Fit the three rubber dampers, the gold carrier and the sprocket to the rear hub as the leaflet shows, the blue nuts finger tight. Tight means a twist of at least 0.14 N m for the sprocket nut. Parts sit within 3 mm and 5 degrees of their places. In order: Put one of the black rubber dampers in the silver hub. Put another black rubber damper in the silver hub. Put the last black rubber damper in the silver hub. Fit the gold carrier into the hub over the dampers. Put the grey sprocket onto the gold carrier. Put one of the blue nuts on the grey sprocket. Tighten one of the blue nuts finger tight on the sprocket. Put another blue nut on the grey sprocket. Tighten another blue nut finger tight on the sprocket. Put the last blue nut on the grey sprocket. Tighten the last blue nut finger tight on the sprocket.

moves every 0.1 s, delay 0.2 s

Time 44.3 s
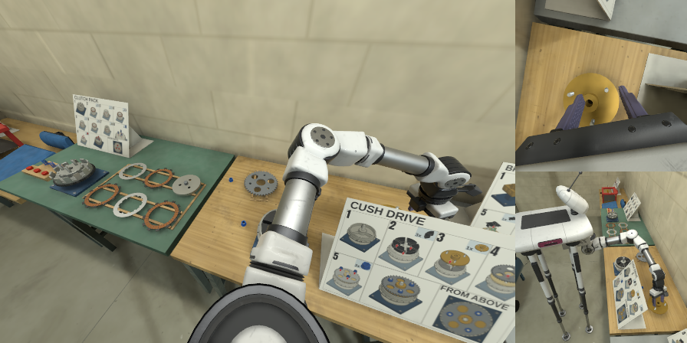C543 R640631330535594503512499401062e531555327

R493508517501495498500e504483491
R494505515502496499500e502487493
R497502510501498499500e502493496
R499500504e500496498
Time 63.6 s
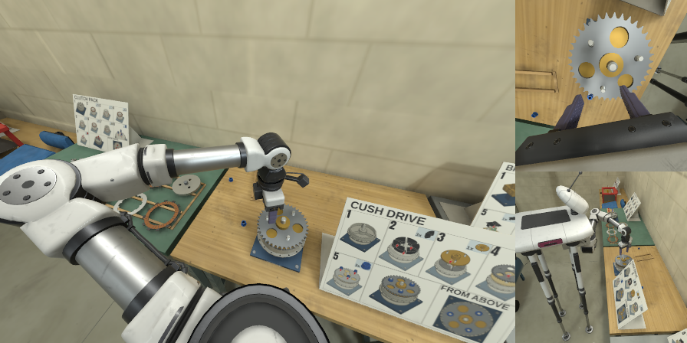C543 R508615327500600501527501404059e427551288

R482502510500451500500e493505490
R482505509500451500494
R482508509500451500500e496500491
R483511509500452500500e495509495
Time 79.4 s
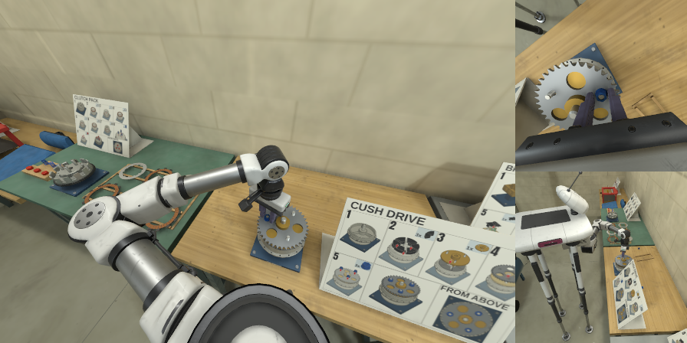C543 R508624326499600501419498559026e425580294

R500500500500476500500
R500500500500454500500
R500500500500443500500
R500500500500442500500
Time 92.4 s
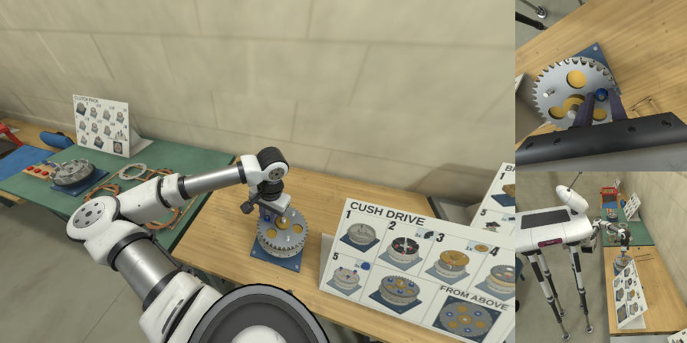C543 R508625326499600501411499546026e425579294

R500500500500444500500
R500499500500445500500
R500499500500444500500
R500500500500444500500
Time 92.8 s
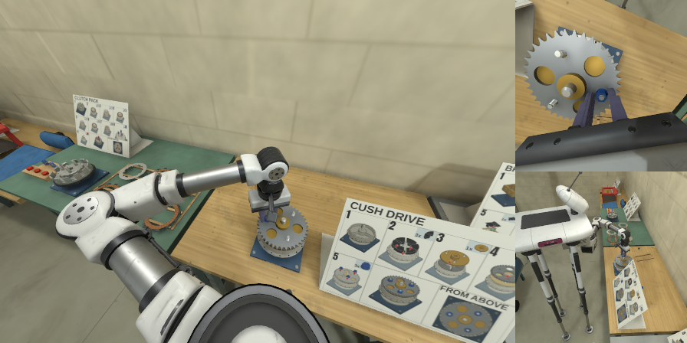C543 R508625326499600501406499466026e424574293

R500500500501444499500
R500500500501444500500
R500500500500444500500
R500500500500445500500
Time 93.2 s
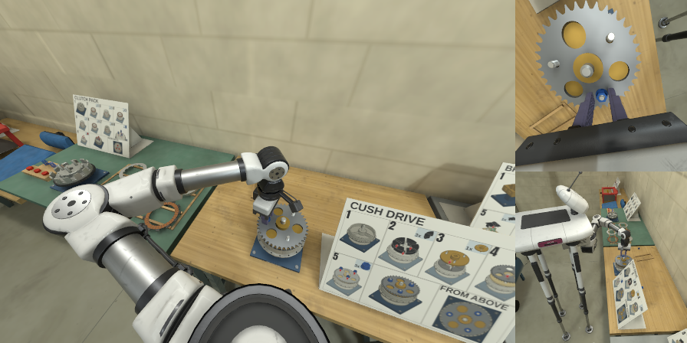C543 R508625326499600501462501407026e424568292

R500500500500445499500
R499500500500444499500
R499500500500444500500e501488496
R500500500501444500500
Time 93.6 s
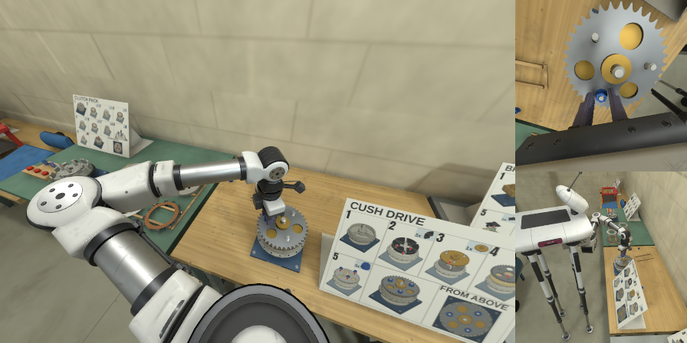C543 R508625326499600501543501410026e425562291

R501500500501444500500
R501499500500444500500
R500499500500445500500
R499500500500449500474e501493498
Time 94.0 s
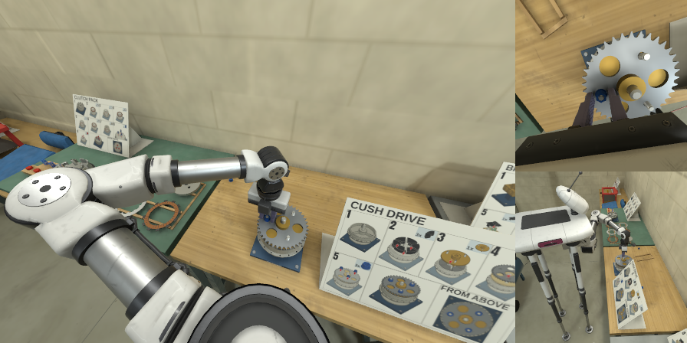C543 R508624326499600501596501472026e426555289

R500500500500467500500
R500500500
hold
hold
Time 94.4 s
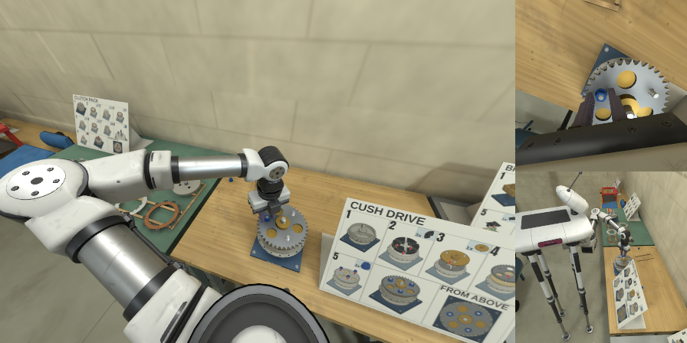C543 R508624326499600501592501540026e427551289

hold
R500500500500504499500e498506500
R500500500500524500500e496512502
R500500500500546500500
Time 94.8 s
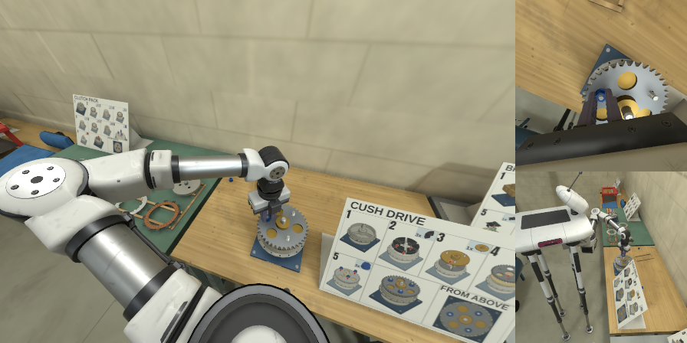C543 R508624326499600501591501541016e427551289

R500500500500556500500
R500500500500558500500
R500500500500559500500
R500500500500559500500
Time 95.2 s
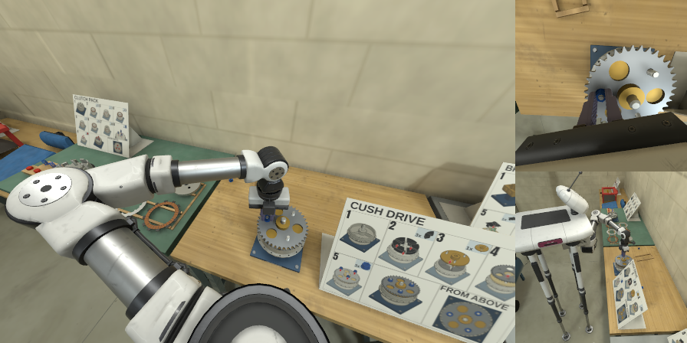C543 R508624326499600501599501486016e426557290

R500500500500558500500
R500500500500558501500
R500500500500558501500e500518505
R500500500500558500500
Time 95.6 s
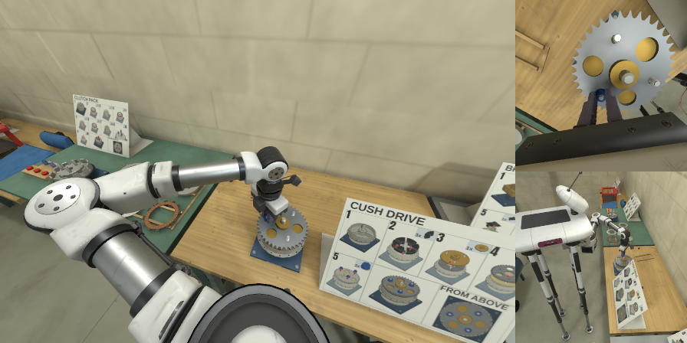C543 R508624326500600501552501415016e425564291

R500500500500558500500
R500500500500559500500
R500500500500559500500
R500500500500558501500
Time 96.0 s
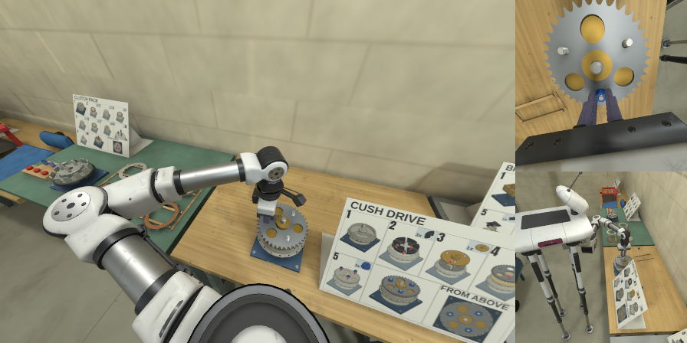C543 R508624326499600501468501405016e424570292

R500501500500558501500
R500501500500558500500
R500501500499558500500
R500501500500557501500
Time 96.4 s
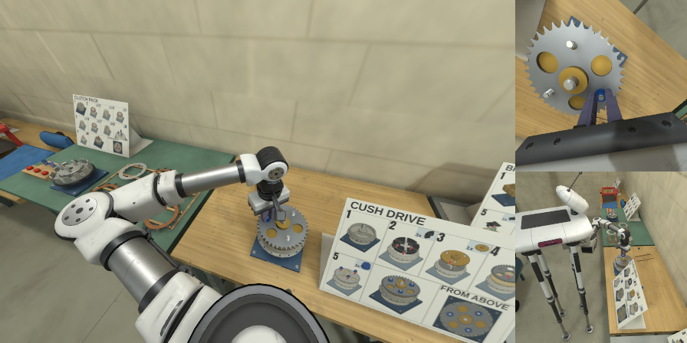C543 R508624326500600501407500464016e424575293

R500501500500551501500
R500501500500543500500
R501501500500533500500
R501500500500524500500
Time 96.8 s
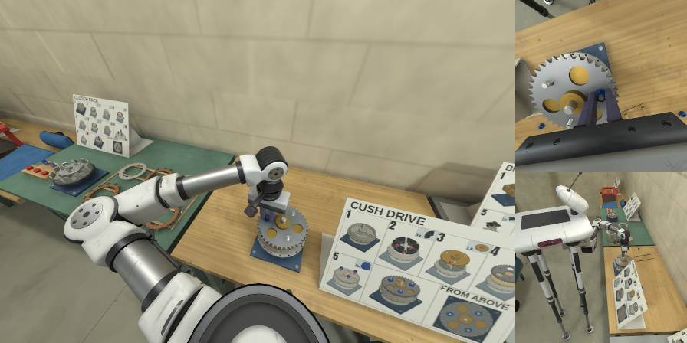C543 R508624326499600501410499544016e425579294

R501500500500514500500
hold
hold
R500500500500500500514
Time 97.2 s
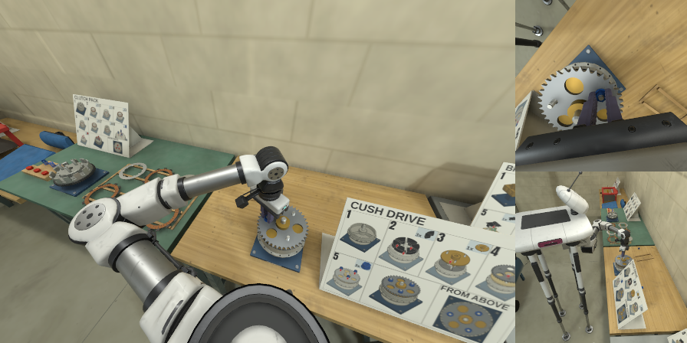C543 R508624326499600501432499573016e425581294

hold
hold
hold
hold
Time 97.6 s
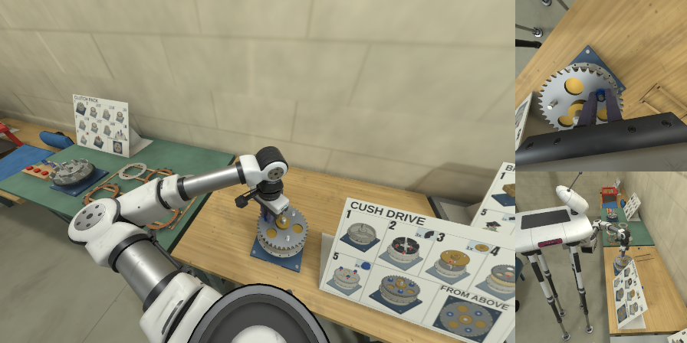C543 R508624326500600501432499574023e425581294

hold
R500498500
R500488500e499481498
R501477501e501470499
R507474506499496499500e506475506
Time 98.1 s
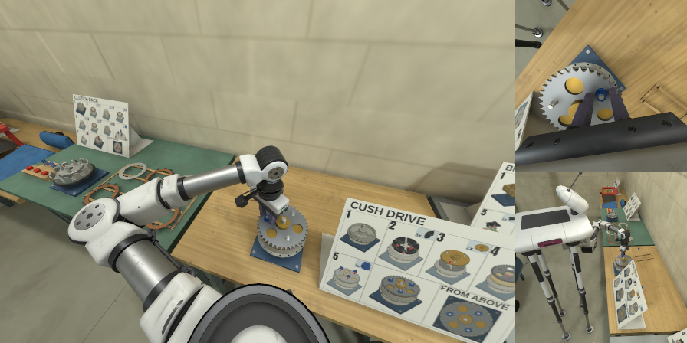C543 R508623326500600501433499574030e425580294

R515477513497491498500
R527486523495483497500
R538495530493476496500
R547504530491472496500
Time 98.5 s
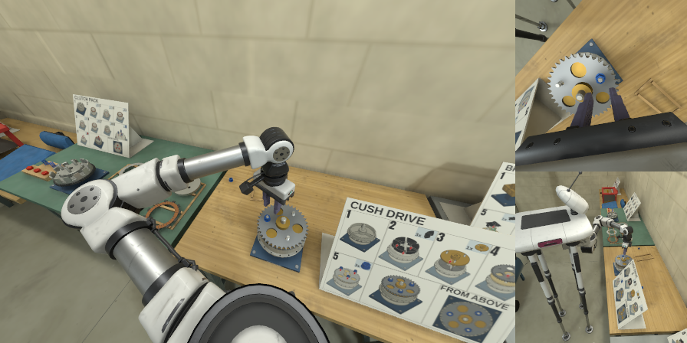C543 R513613330501600499426502567030e427570297

R552510527490470497503
R554515522489469498500
R556519516489468498504
R557522508488468499500
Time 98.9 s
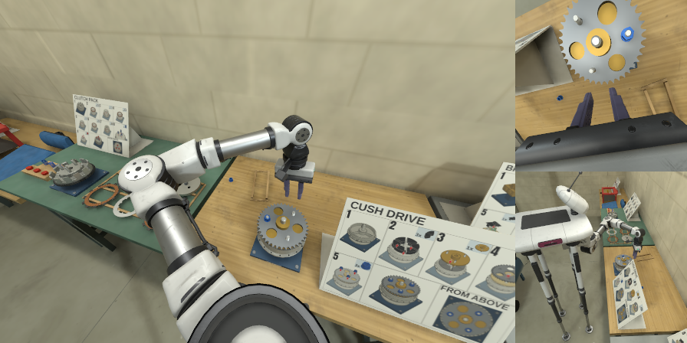C543 R533615342510599487405513529030e443568313

R557523501487469500500
R556525495487471500500
R555527489488472501500
R553528484487474502500
